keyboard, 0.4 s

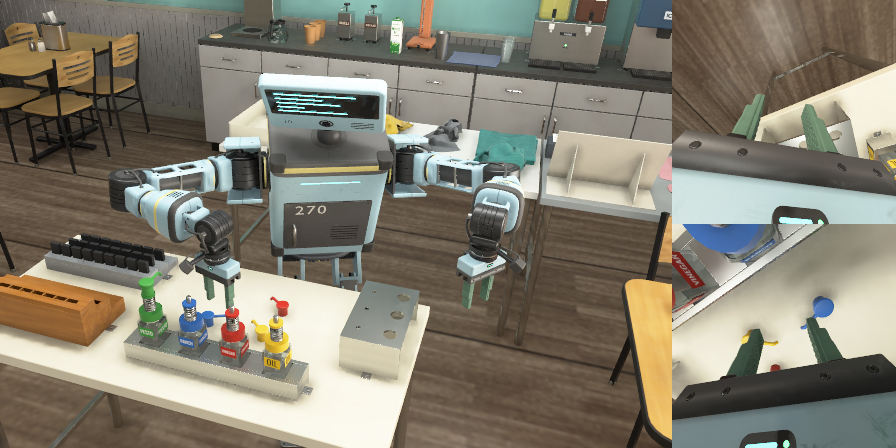R -272 926 1248, 0 100 -1, -83 1 56, 56. L 349 837 1152, 0 100 0, -83 0 -56, 48. Base. Camera 1049, 1 49 87, 100 -3 0

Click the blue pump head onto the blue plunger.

R> a42 f50 w45 e5
